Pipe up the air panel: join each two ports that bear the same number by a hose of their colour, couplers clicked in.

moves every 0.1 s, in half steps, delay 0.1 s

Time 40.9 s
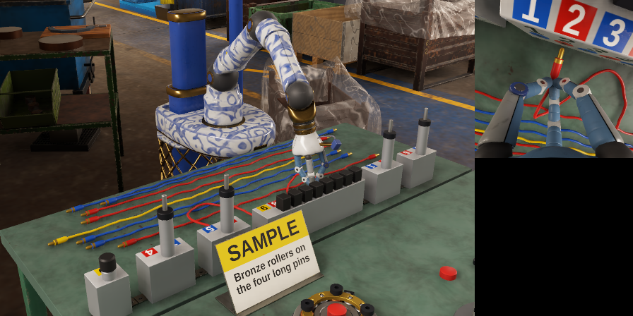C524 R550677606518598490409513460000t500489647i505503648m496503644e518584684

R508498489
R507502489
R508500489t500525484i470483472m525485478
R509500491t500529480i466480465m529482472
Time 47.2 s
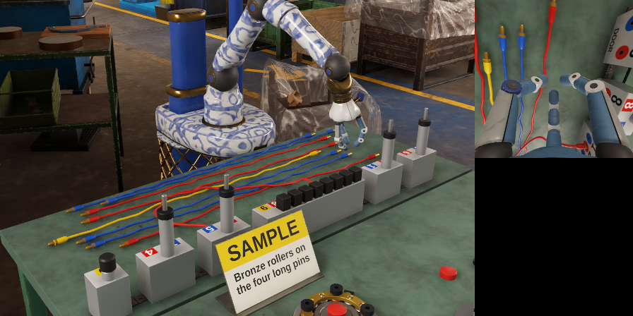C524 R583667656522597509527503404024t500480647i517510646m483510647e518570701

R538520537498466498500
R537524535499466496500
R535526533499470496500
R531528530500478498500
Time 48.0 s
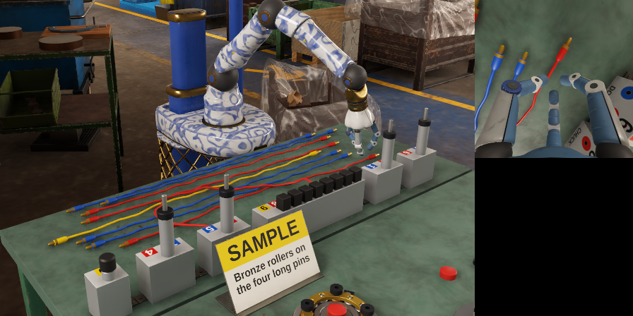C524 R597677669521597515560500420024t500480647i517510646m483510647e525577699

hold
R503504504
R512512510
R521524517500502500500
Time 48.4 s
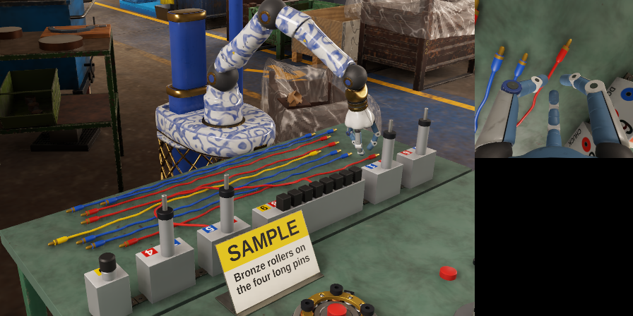C524 R598678670521597515560500420024t500480647i517510646m483510647e526577699

R523538519500504500500
R519544518
R509536509
R503524504
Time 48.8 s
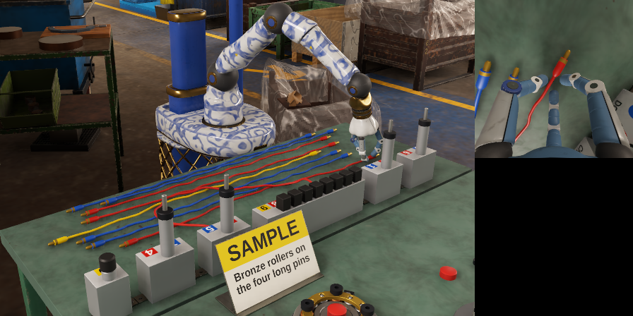C524 R602685673521597515559500419024t500480647i517510646m483510647e530580699

hold
R500508502
Rm496501502
Rm495502503
Rt500504500i496498500m499500502
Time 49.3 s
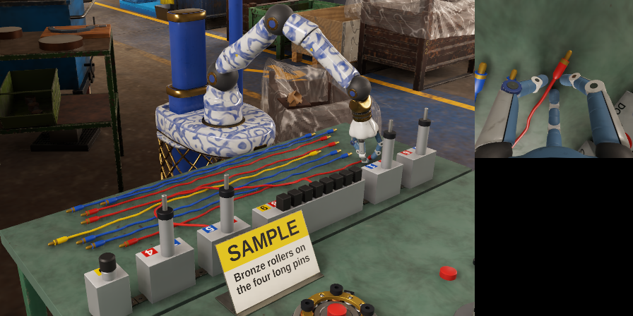C524 R602687673521597515559500419021t500481646i517510646m487509645e531581698

R500508502t500505500m500499502
R500510502t500505500i496498500
Rt500504500i496498500m500499502
R500512500t500504500i496498500m500499502
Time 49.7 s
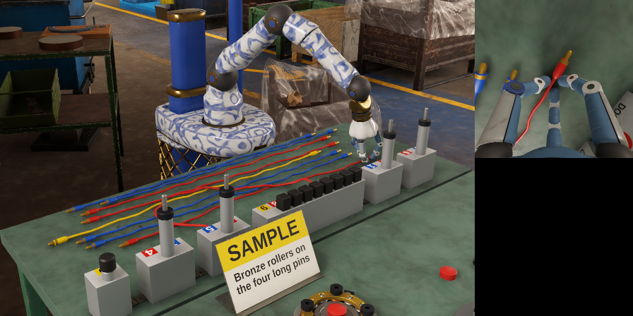C524 R602687673521597515559500419013t500486646i514508647m489507645e531581698

Rt500504500i496497500m501498502
R502512500t500504500i496497500m501498502
Rt500505500i496497500m502498501
Rt500506500i495497500m502498501
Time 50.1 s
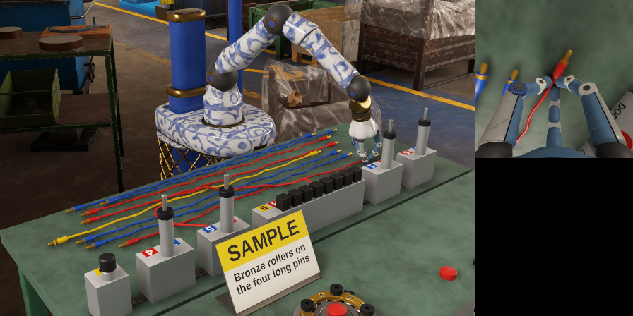C524 R602687673521597515559500419007t500487647i510506647m491506646e531581698

Rt500504499i495497499m501498500
Rt500501499i494496499m499499500
Ri494495499
R502510500i494495499
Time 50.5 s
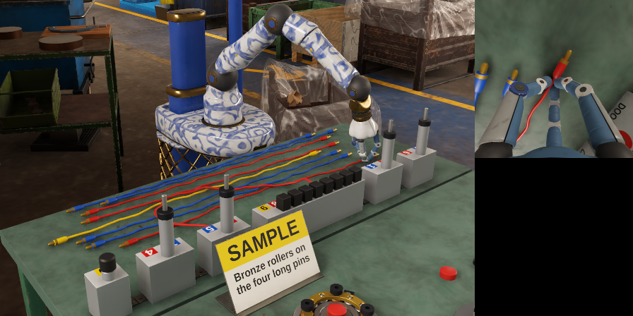C524 R602687673521597515559500419005t500487648i507505648m492506646e531581698

R502500500t500516492i482489487m516490490
R502484500t500532479i465479463m534480469
R499462496t500540467i458475443m540476452
R499450490t500535473i461477453m535479462
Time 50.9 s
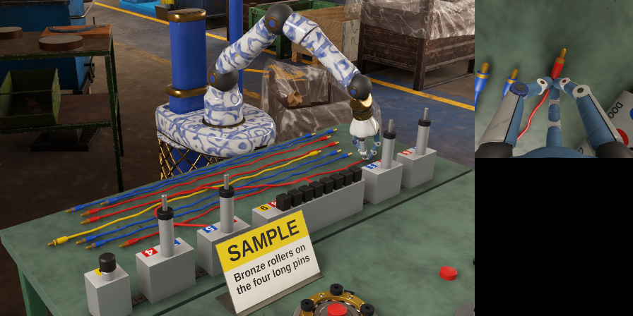C524 R602685673521597515559500419000t500489647i505503648m495503644e531581699

R498452484t500531479i465479463m530482471
R500464484t500525484i470483472m524485479
R499482492t500523486i473484475m522486482
hold
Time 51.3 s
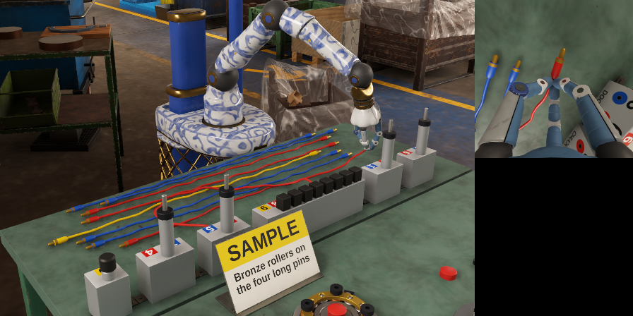C524 R602676670521597515559500419000t500489647i505503648m495503644e528578700

hold
R498498498500504500500
R493490495500516500500
R487482492500528500500
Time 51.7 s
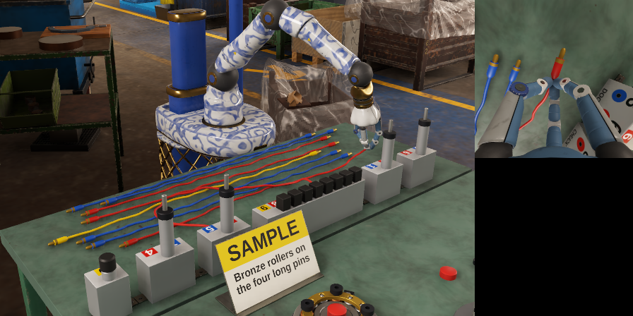C524 R602675670521597515558500419000t500489647i505504648m496504644e528577700

R482478490502534500500
R480478491502534502500
R480480489500534502500
R482482488500534500500
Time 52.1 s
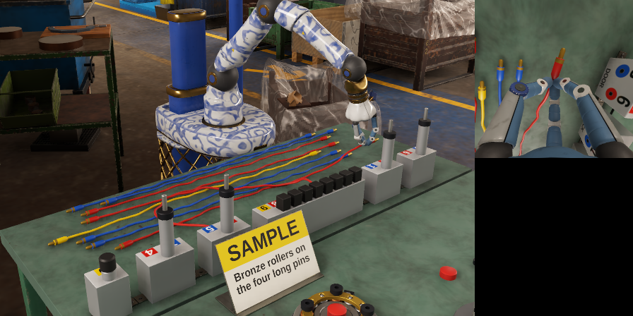C524 R598671668524597510537501407000t500489647i505504648m496504644e525573704

R478482487500536500500
R478484485500536502500
R478486487502534502500
R478488487502534500500
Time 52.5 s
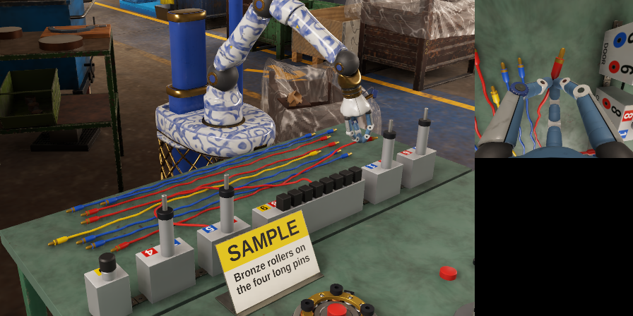C524 R593667665525597503508501400000t500489647i505504648m496504644e522569708

R476490485500534500500
R475492483500534502500
R475496483500534502500
R476498485500534500500
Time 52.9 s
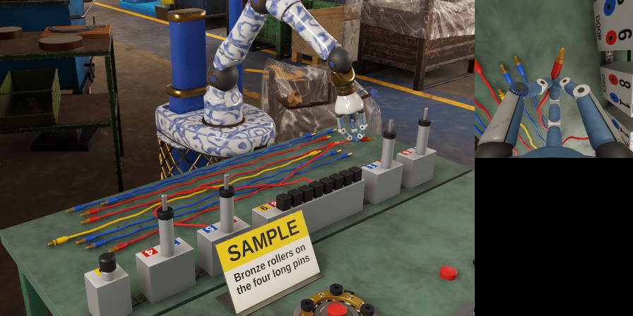C524 R588665661525597497481502402000t500489647i505504648m496504644e520567711

R476498485500534500500
R475500483500534500500
R477502481500534500500
R479502479502536500500
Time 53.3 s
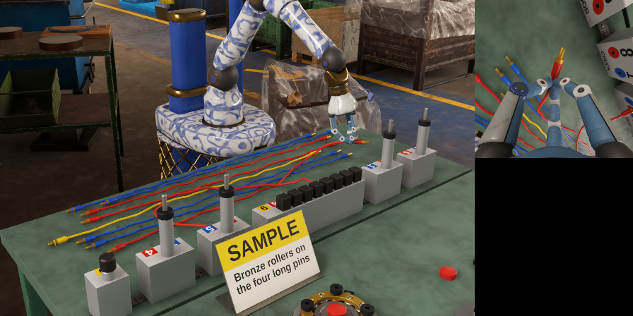C524 R583665657524597491456503410000t500489647i505504648m496504644e519565714

R483504478502536502500
R488506475500534502500t500526484i470482472m524485479
R496506474500534500500t500530480i466480465m528482473
R505508475500534500500t500525484i471482473m523485480
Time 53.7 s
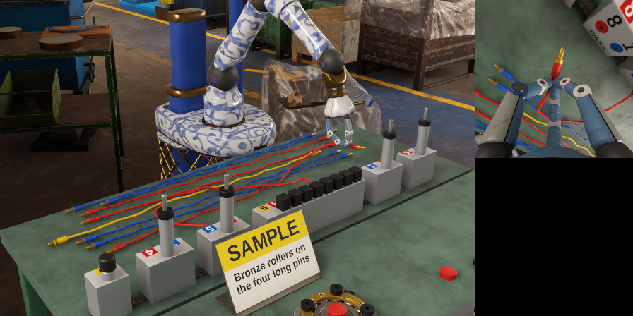C524 R580666653520597487436503423000t500489647i505504648m496504644e520566714

R511512476500534500500t500523486i472483475m522486482
R515516478500534498500
R517520475500532498500
R518524473500526500500
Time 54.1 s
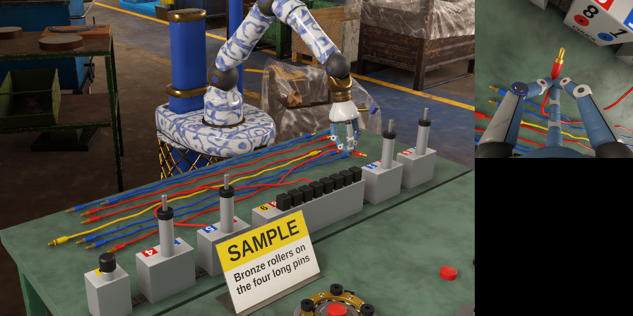C524 R582669646516597482416504446000t500489647i505504648m496504644e526569713

R522532471500516500500
R522536471
R513524480t500525484i470482472m524484479
Rt500529480i466479465m528482473
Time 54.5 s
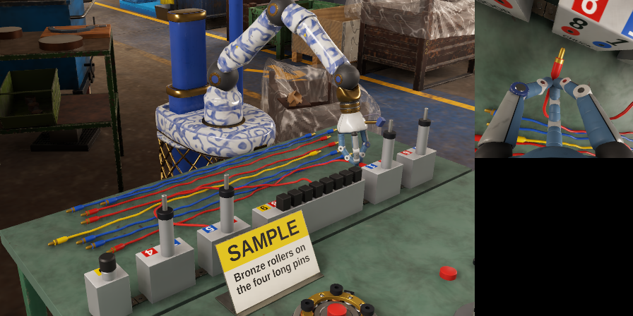C524 R586676640514597481411504454000t500489647i505504648m496504644e533576709

hold
Rt500524485i471483474m522485481
Rt500523486i472483475m522486482
R503500495502504500500
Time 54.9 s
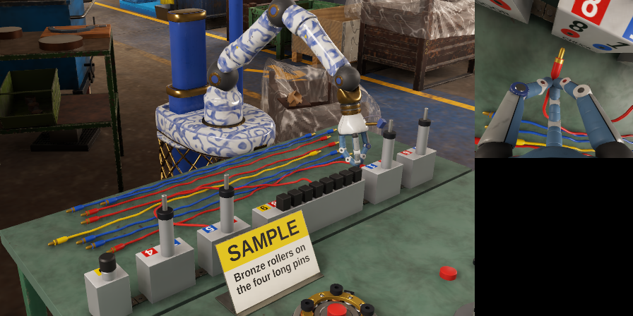C524 R587676640514597481411504454000t500489647i505504648m496504644e534577709

R508502487506510501500
R512504482
R512500484
R510498488
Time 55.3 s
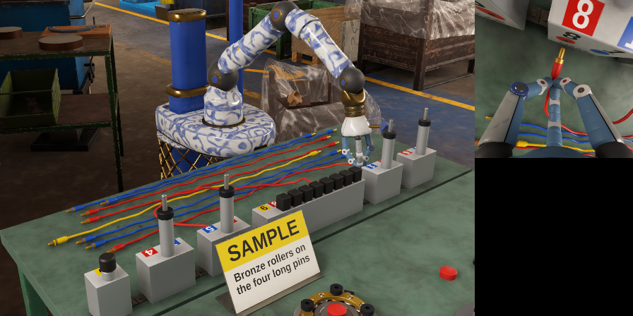C524 R589677637513598483409505458000t500489647i505504648m496504644e536580706

R508500489
R508500489
R507498491
R507498491
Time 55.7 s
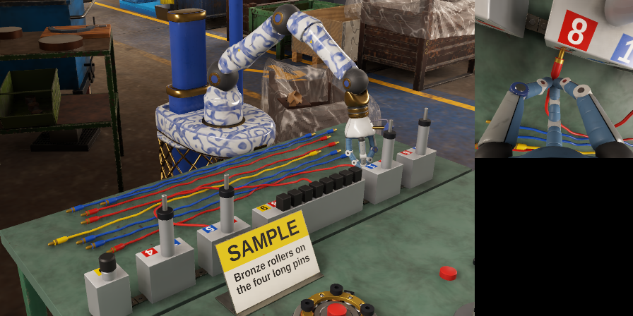C524 R591677635513598483409505458000t500489647i505504648m496504644e537582705

R507500489t500527482i468481469m526483477
R507500489t500531478i464478462m530481470
Rt500535473i461477454m534479463
Rt500538469i458475447m537477457
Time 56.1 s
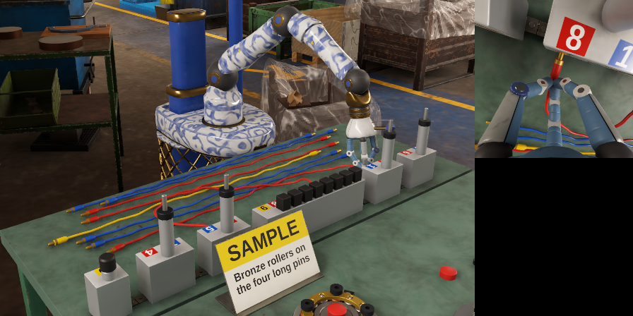C524 R591677634513598483409505458000t500489647i505504648m496504644e538584703

Rt500540464i456474439m539476450
Rt500542462i456474435m540475446
R508498489
R514498482
R513500480500502498500
R515500478
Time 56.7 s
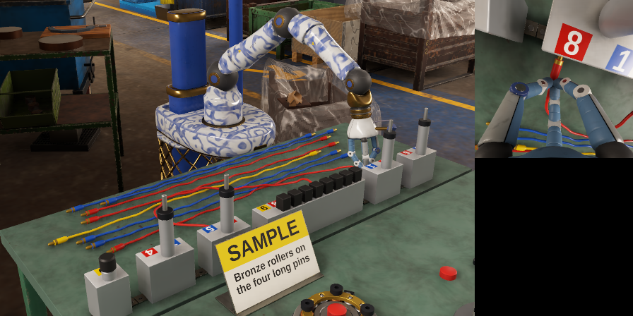C524 R592677633512598484409504458000t500490647i505504648m496504644e538585703

R517500477t500541462
R515498478
R512498484
R510498484
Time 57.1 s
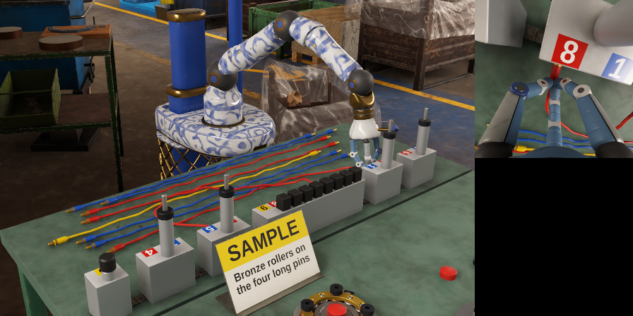C524 R593677631512598484409505459000t500490646i505504648m496504644e539587701

R507498491
R502498498
R498498502
R497498505
